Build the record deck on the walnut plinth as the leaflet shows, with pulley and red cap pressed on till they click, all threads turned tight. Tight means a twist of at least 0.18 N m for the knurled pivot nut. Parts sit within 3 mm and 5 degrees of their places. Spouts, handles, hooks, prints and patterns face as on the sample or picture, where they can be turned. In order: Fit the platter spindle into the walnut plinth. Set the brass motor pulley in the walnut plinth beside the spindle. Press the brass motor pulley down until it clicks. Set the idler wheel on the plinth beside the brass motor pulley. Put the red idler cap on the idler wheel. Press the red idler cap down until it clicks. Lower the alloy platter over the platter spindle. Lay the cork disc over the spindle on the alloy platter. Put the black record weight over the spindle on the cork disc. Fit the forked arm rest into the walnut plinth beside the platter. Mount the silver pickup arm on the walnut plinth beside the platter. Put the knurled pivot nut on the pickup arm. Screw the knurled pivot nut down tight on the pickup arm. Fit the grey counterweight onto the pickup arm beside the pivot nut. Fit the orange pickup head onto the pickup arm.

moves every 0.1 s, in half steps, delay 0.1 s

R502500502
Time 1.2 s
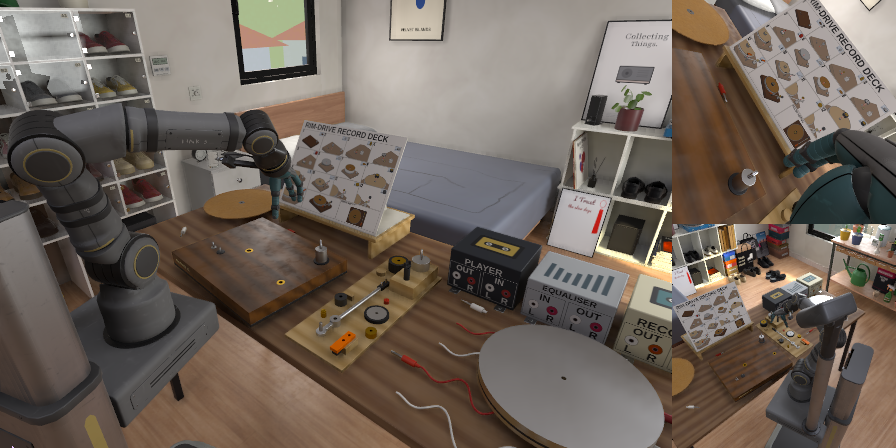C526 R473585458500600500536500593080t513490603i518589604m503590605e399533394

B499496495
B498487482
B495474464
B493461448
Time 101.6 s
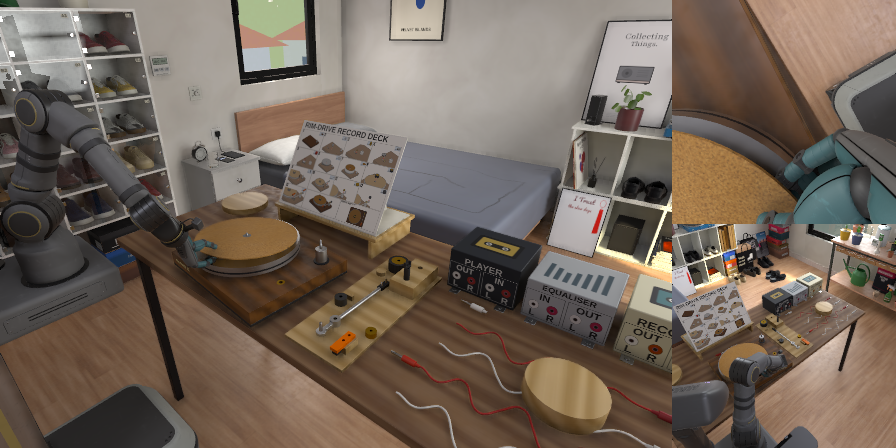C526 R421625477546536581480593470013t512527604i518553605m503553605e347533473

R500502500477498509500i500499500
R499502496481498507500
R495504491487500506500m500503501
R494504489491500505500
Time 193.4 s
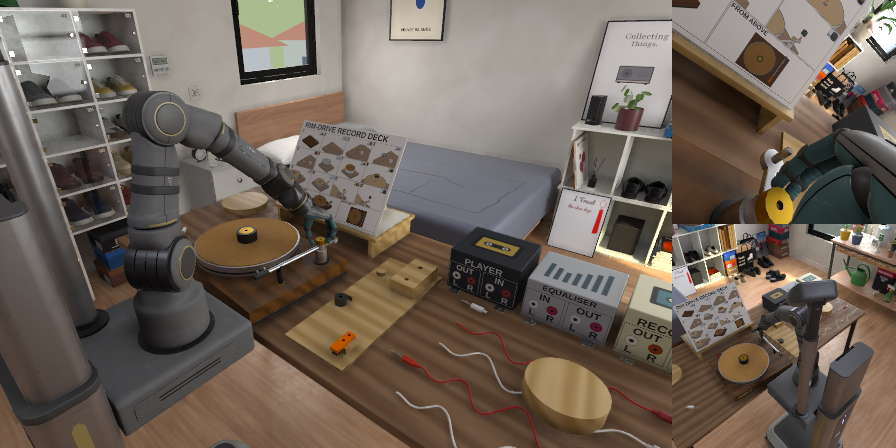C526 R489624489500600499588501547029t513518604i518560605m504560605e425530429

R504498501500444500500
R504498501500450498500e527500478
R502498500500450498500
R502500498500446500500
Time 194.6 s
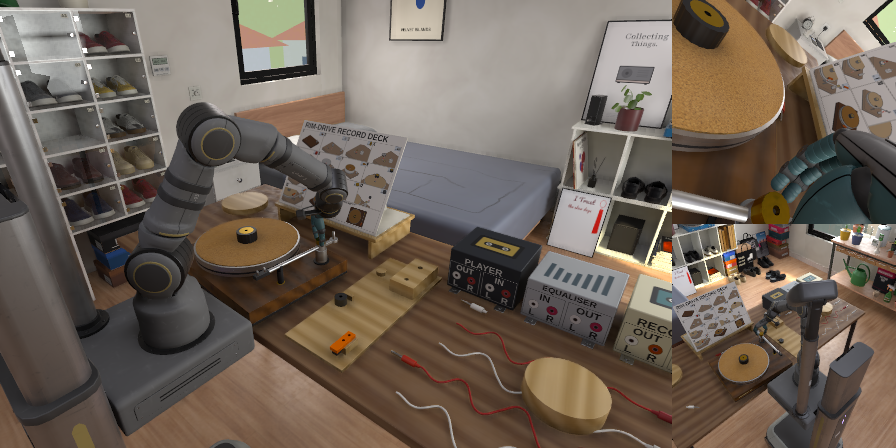C526 R490623489501600501463500593029t513518604i518560605m504560605e449535421

R503502496498362500500
R502502498498362500500
R502500498498362500500
R502500498498362500500
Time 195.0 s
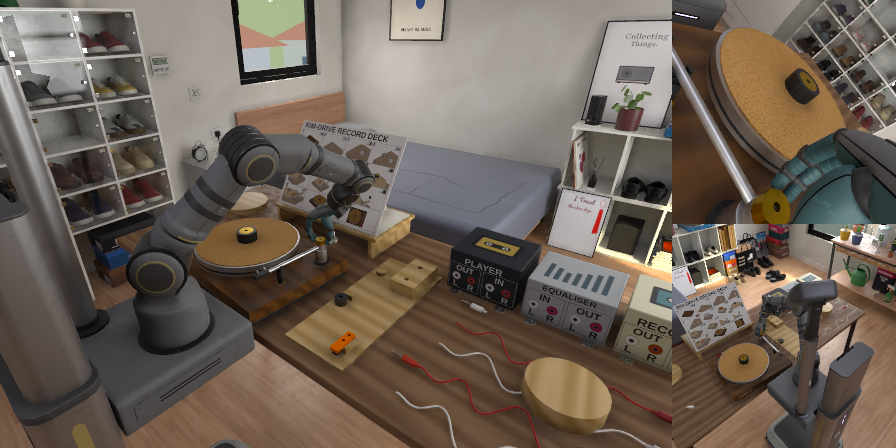C526 R490623489501600501408500538029t513518604i518560605m504560605e463547428

R502500498498384500500
R500498500498424500500
R500498500
hold
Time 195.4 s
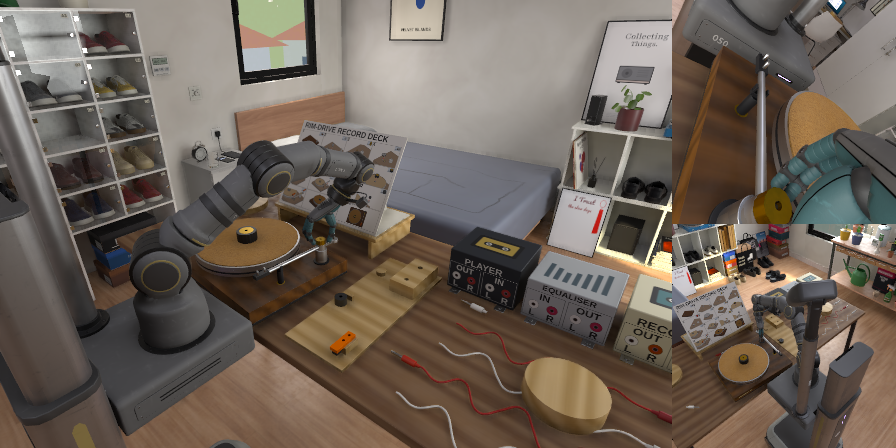C526 R490623489500600501402501478029t513518604i518560605m504560605e468557438

hold
hold
R498498500500502502500t500504500i500496500m500495500
R498498500500504502500
Rt500504500i500496500m500495500
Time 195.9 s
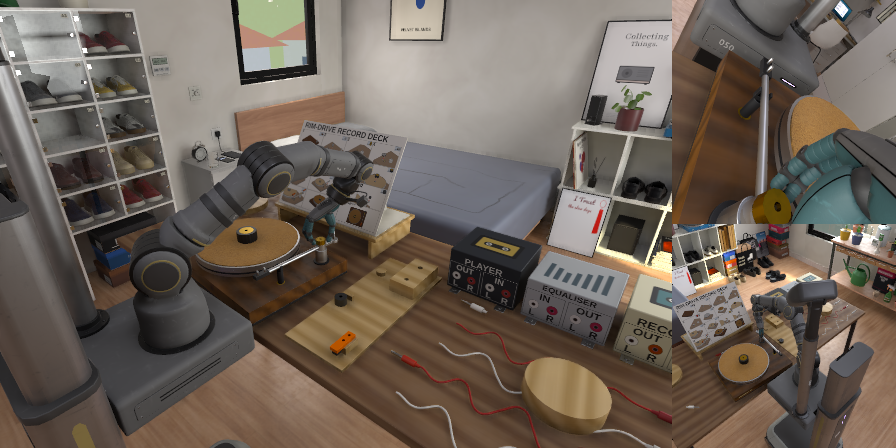C526 R490623489500600500403500477026t513520604i518559605m504558606e468557438

Rt500504500i500496500m500494499
Rt500499500i500496500m500494500
Rt500503499i500498499m500498499
Rt501514496i500492498m500496498
R502500500500506500500t502524492i499487495m500493496
R502498500500536500500t502526490i499485494m500492496
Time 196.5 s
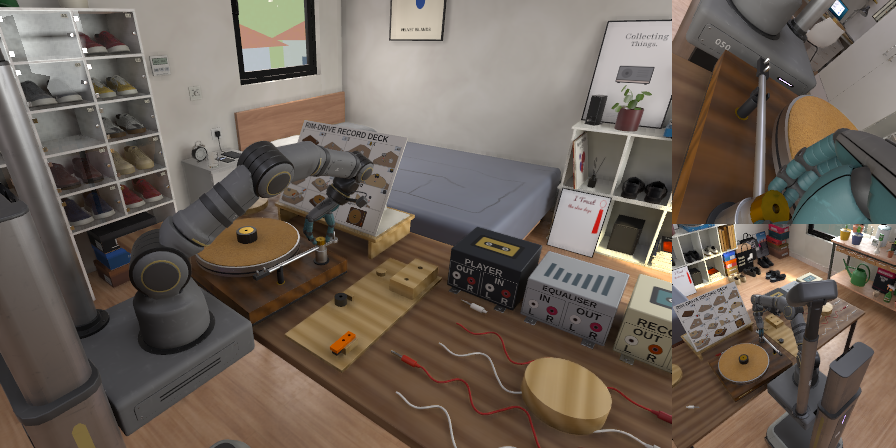C526 R490623489500600500402500478020t513522604i518555605m504554605e468557438

R500498500500570500500t502522492i499486495
R500498500500596500500t501517495i500490497m500493498
R498498500500606500500
R500498500500602500500
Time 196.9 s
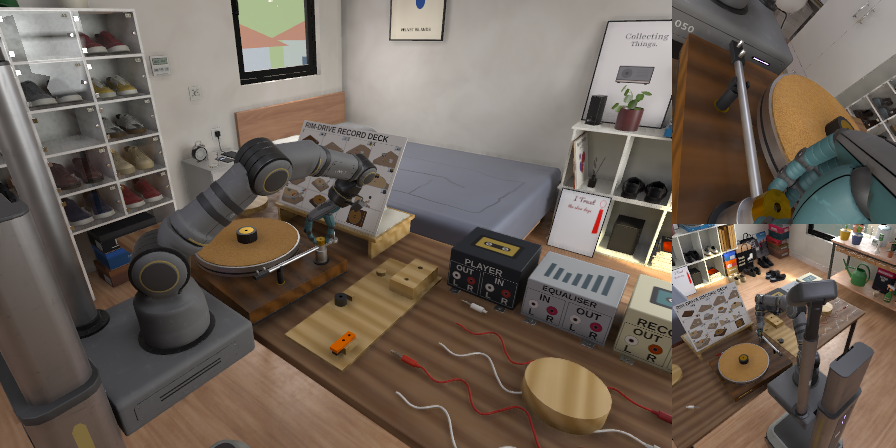C526 R490623489500600500400500508017t513524604i518554605m503554605e467554434

R500498500500594500500
R500498500500588500500
R500498500500586500500
R500498500500586500500
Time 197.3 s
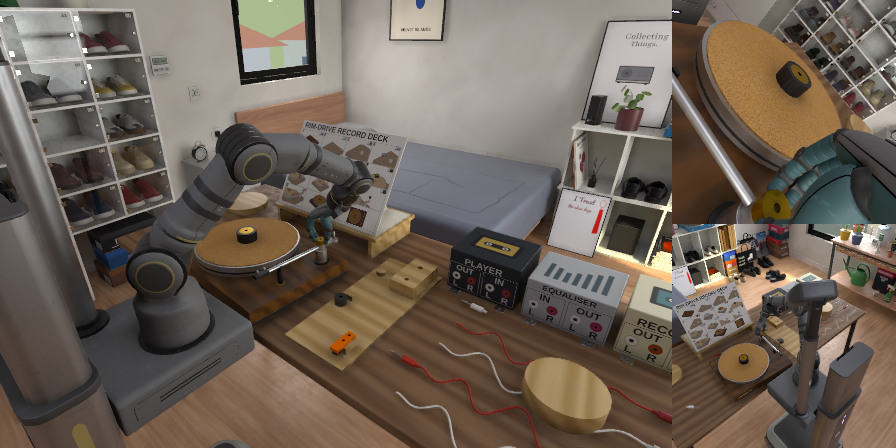C526 R490623489500600500420500560017t512524604i518554605m503553605e462545426

R500498500500584500500
R500498500500584500500
R500498500500584500500
R500498500500586500500t504518494
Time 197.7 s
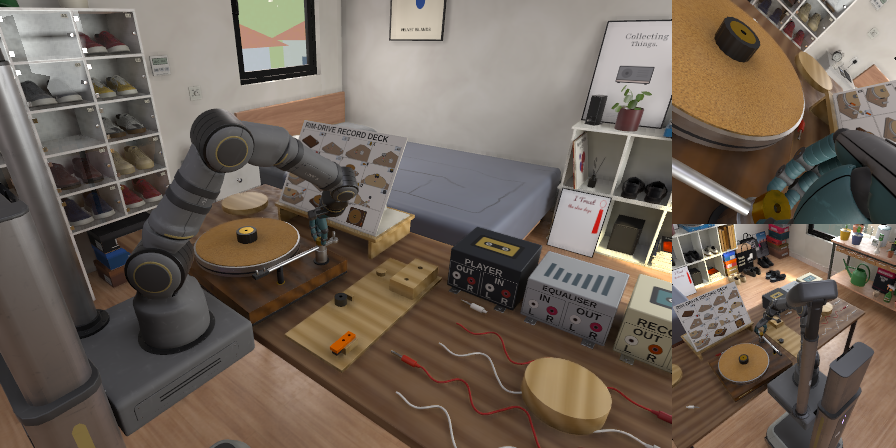C526 R490623489500600500458500591017t511524604i519554605m503553605e453538422

R500498500500586500500
R502498500500584500500
R502498500500584500500t507521493i498487496m501492497
R500500500500584500500t508523491i498486495m501491496
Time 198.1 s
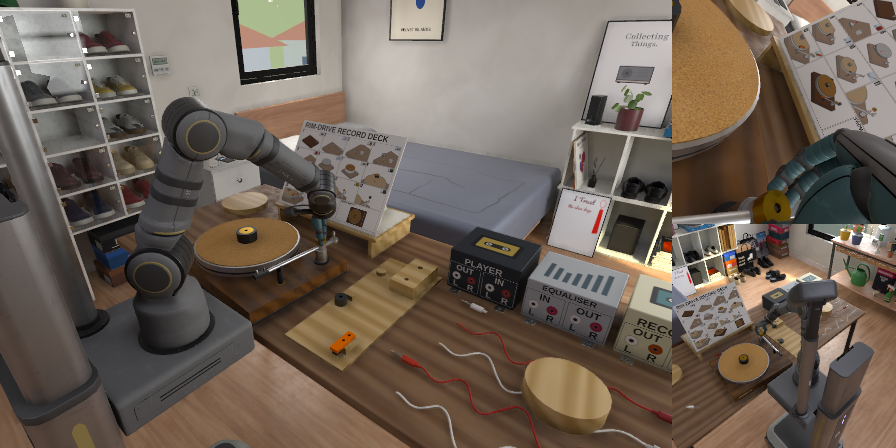C526 R490623489500600500505500600017t509524604i519554605m503553605e442532421

R500500500500584498500t509525490i498484494
R500500500500574498500t510525490
R500500500500564498500
R502498500500556500500t514524490m500490495
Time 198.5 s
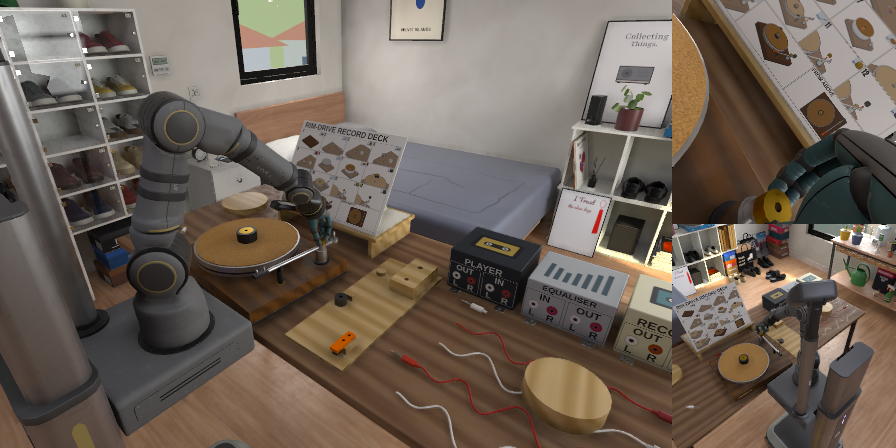C526 R490623489500600500550500587016t506525603i518554605m503554605e433530422

R502498500500546500500
R502498500500534500500
R500500500500498500500t516525490i499486495m501490496
hold
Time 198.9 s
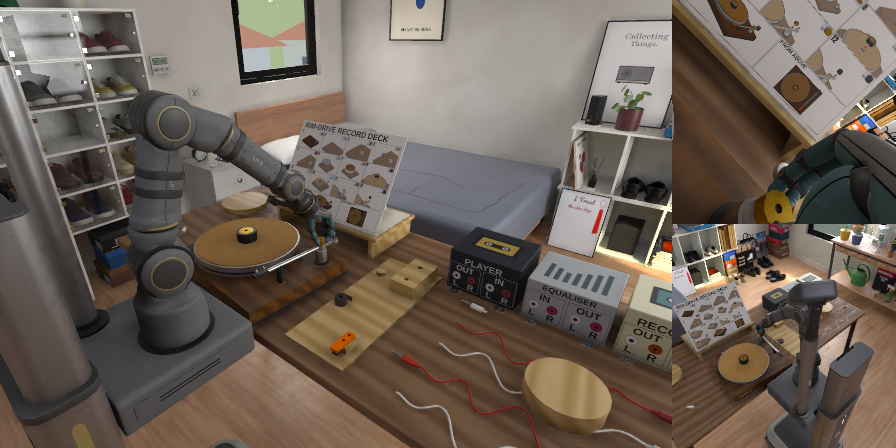C526 R490623489500600500571500570016t505525603i517553605m503554605e429529424

Rt518525490
hold
hold
R500500500500512502500t518526489
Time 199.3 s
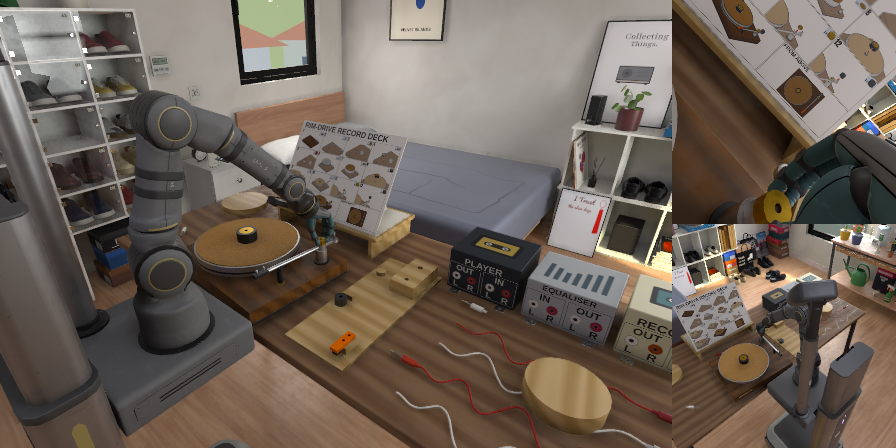C526 R490623489500600500567500574016t507525603i517553605m504554605e430529423

R500500500500520502500
R500500500500520500500
hold
hold
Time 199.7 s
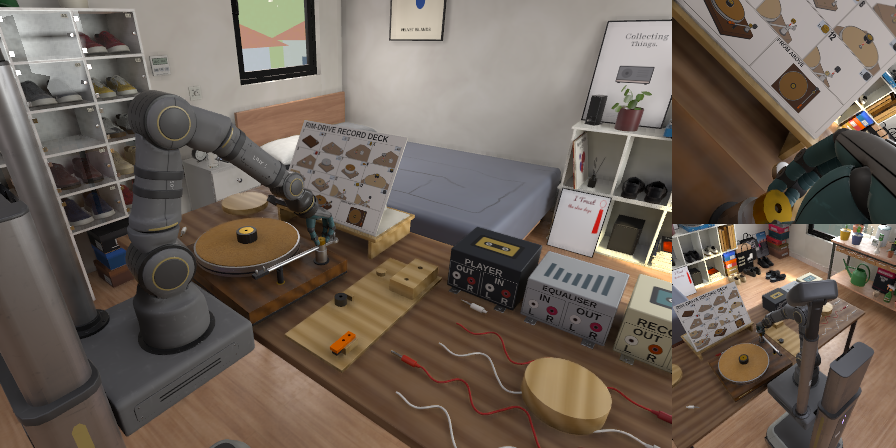C526 R490623489500600500572500569016t507524603i517553605m504554605e429529424

hold
hold
hold
R500500500500500500500
hold
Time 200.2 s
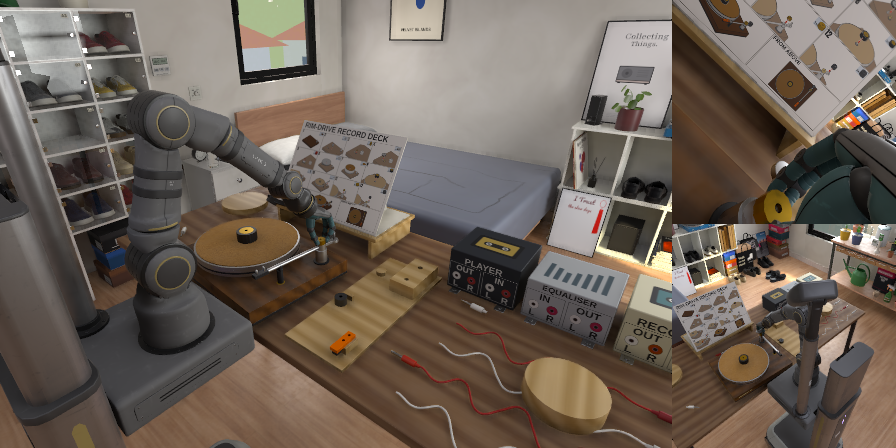C526 R490623489500600501574499568016t507524603i517553605m504554605e429529424

hold
hold
R500500500498500502500t512516495i499491497m500494498
R500500500498496502500t502503500i500498500m500499500
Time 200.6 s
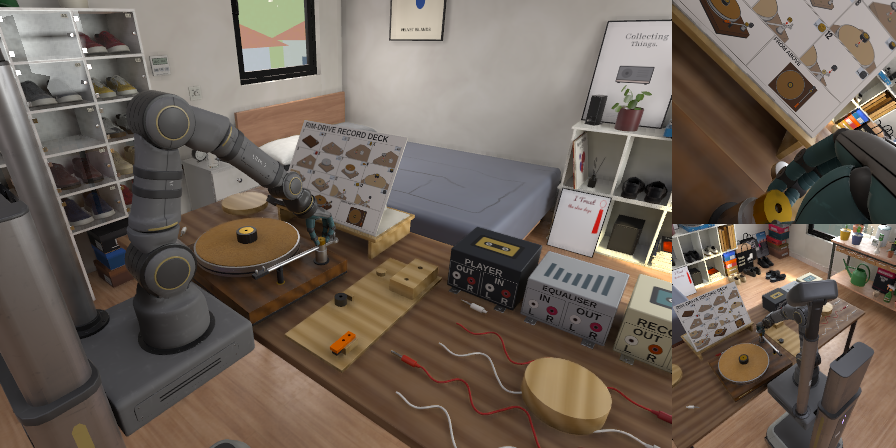C526 R490623489501600501573499568016t507524603i517553605m504554605e429529424

R500500500498492502500t500499500i500501500m500501500
R500500498498486502500t501499500i500502500m500501500
R500502498498472502500t502498500i500502500m500502500
R502500498500458500500t501498500i500502500m500502500
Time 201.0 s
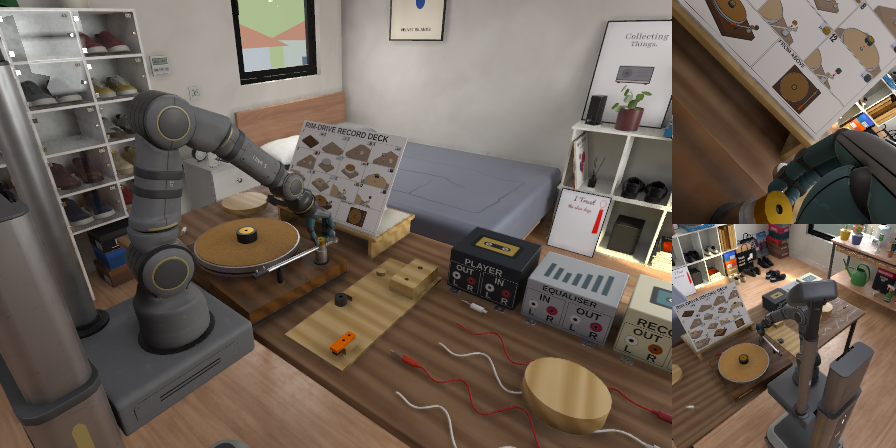C526 R489623489500600500570500571020t505523604i518555605m503556606e430529424

R502500498500450500500t503493500i500506500m500506499
R502498500502438500500t504495501i500508500m500506499
R502498502502424500500t505496501i500506500m500504500
R502498502502410500500i500501500m500501500
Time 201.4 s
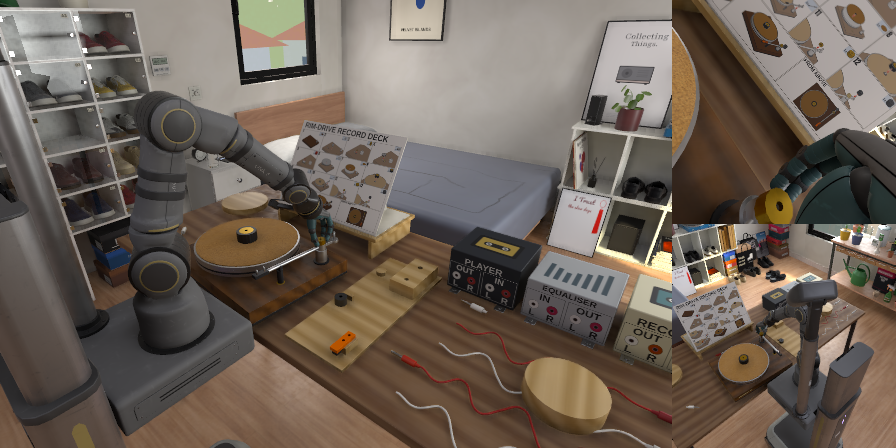C526 R489624489500600499550501587030t508518604i518561605m503561605e433530422

R502498500502404500500e572522488
R502500498502418500500t501501500
R502500498500448500500t501501500
hold
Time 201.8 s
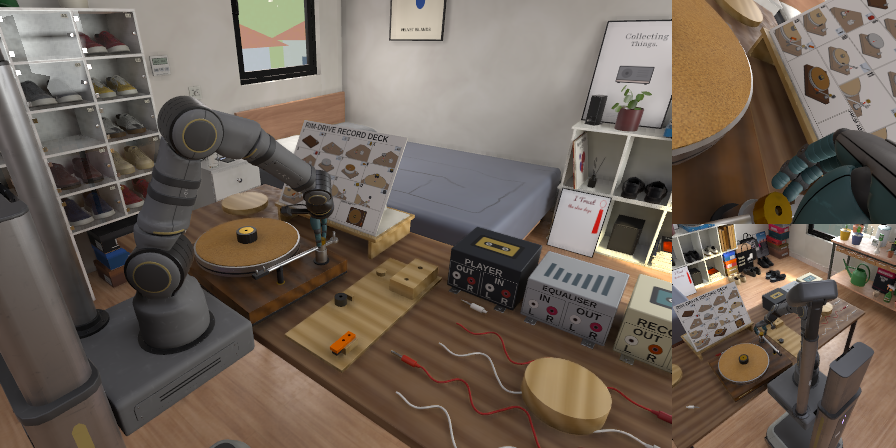C526 R489623489500600500501500600033t512516605i518562605m503562605e443533420

Rt501500500
hold
hold
R502500500500500500500t500494500i500506500m500505500
R500500500500498500500
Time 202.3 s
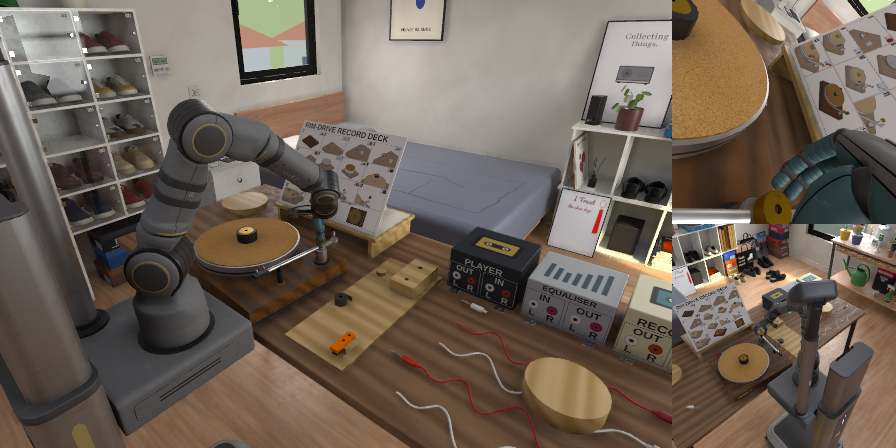C526 R490623489500600499491501600032t513517605i518562605m503562605e446534420

Rm500505500
R500498500500500500500
R502492500
R502482500
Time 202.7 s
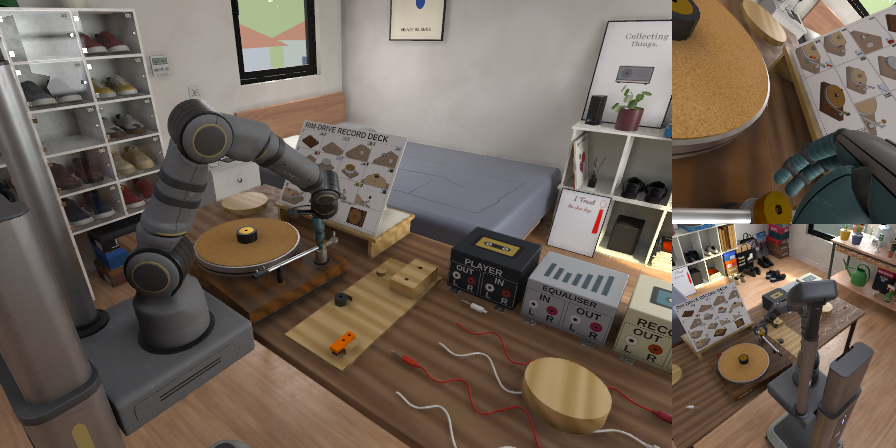C526 R489623489500600499490500600043t512511605i518567605m503568605e446534420

R502466498
R503454494500498500500
R509454479500490500500
R518468458500482500500
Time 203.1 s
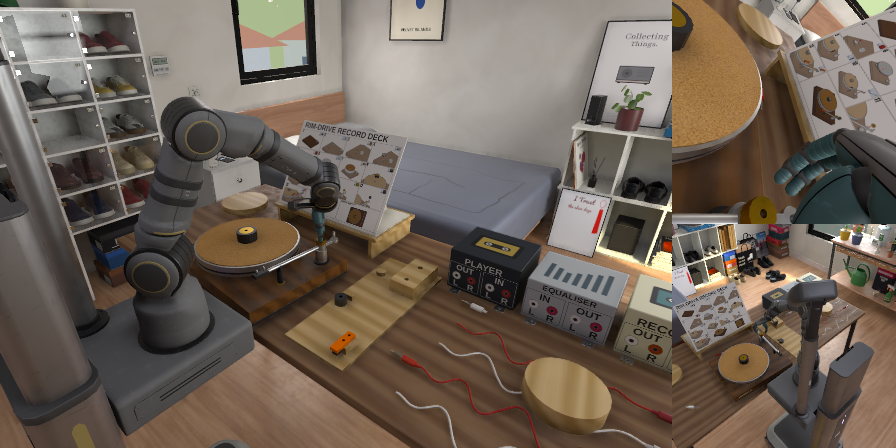C526 R490618489500600500490500600043t512511605i518568605m503568605e443533420

R530502430500468500500
R540536407500458502500
R543574397500454502500
R543598397500454502500
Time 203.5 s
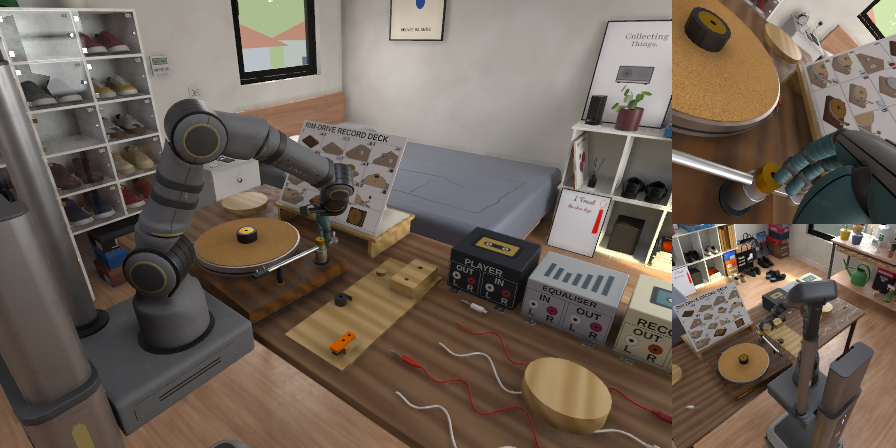C526 R495618477500600500473500596043t512511605i518568605m503568605e445533417

R538610406500458500500
R532608418500462500500
R525588435500472500500
R518562456500480500500
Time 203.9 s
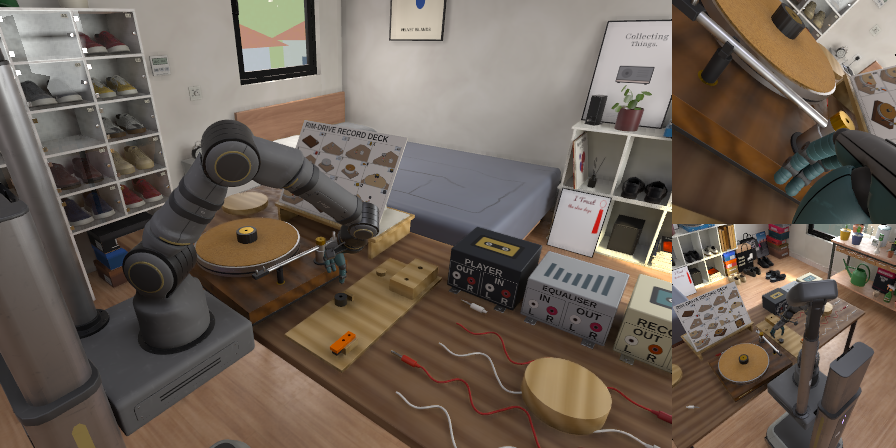C526 R501636462500600500451500587044t512511605i518568605m503568605e459541413

R512534475
R506516489
R501504496498498500500
R500500500
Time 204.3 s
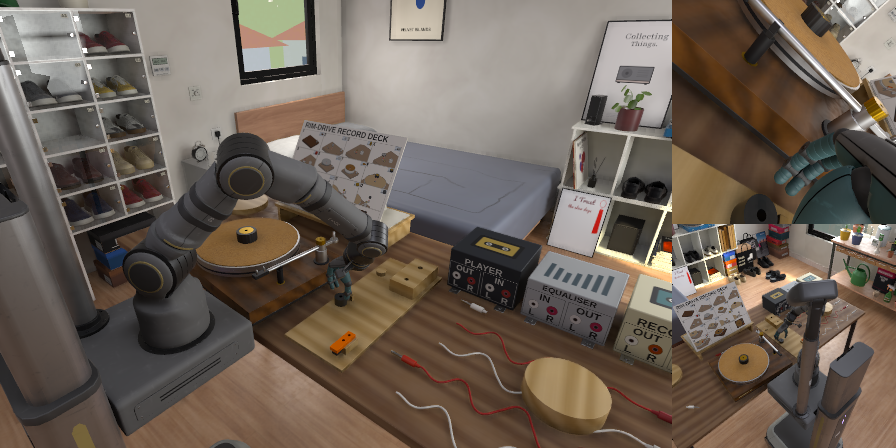C526 R503642457499600500445500584044t512511605i518568605m503568605e465546411

hold
hold
hold
R500512500t500502500i500498500m500498500
R500524500t501506500i500497500
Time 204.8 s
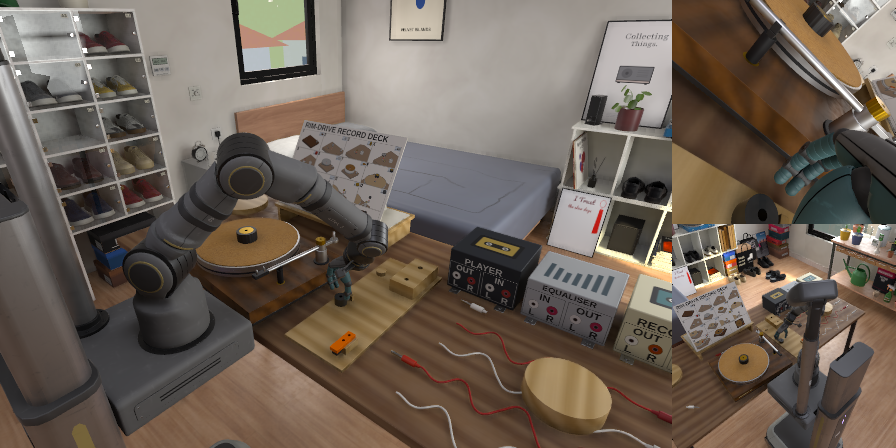C526 R502642457500600499445500583044t512511605i518568605m503568605e465546411

R500530500t500501500i500498500
R502528500
hold
Rt500499500
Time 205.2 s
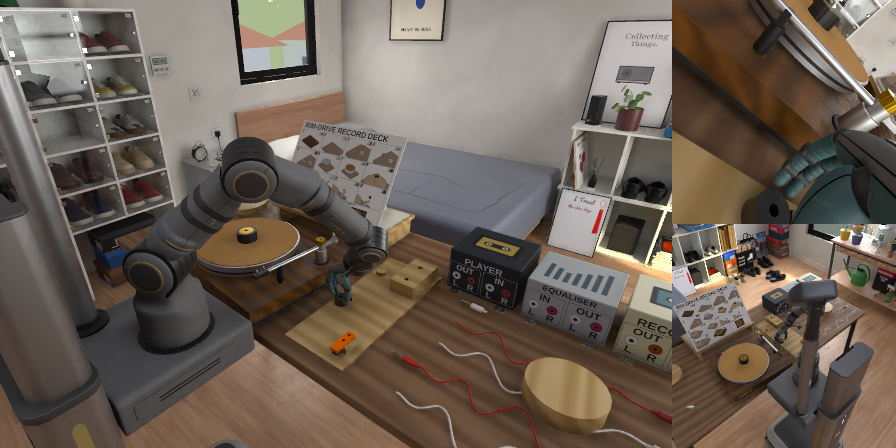C526 R502646457500600499445500583039t513514605i518565605m503566605e467548411

R500502500
hold
hold
Rt500505500i500495500m500495500
R500502500
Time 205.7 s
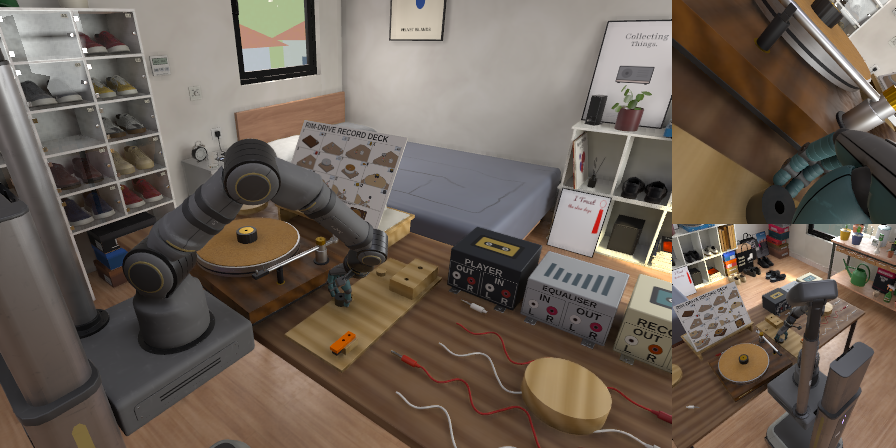C526 R503647457500600499445500583040t512513605i518565605m503566605e467549411

Rt500505500m500495500
Rt500504500i500495500m500495500
Rt500504500m500495500
Rt500504500i500496500m500501500
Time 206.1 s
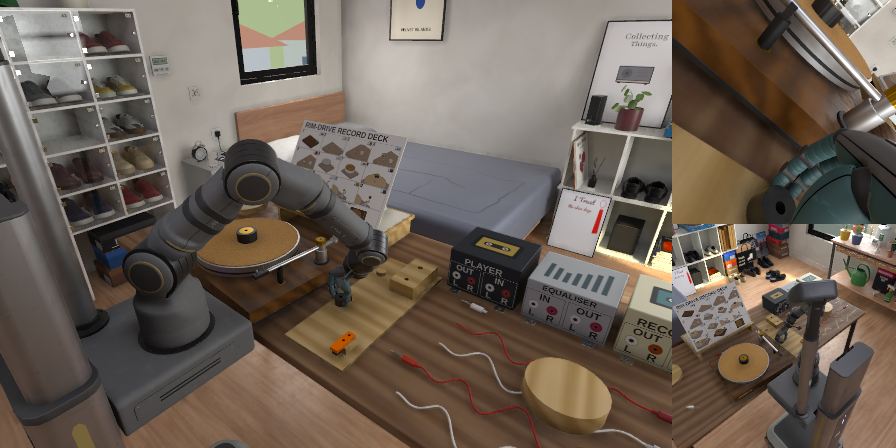C526 R502648457500600499445500583028t513518605i518559605m503560605e467549411

Rt500501500i500499500m500499500
Rt500507498i500497499m500498499
Rt501513497i500493498m500495499
Rt501512497
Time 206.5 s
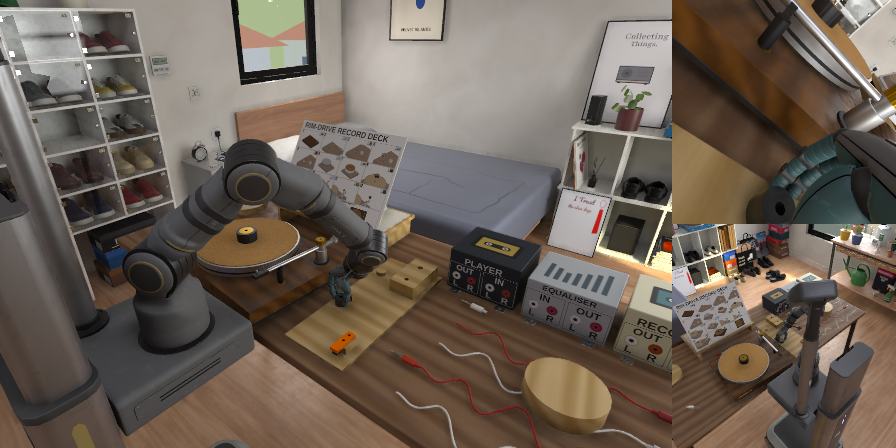C526 R503648457500600499445500583026t513519604i518558605m503559605e467549411

R500494502i500493499m500495499
R500486502
R499466506
R498444514i499493498
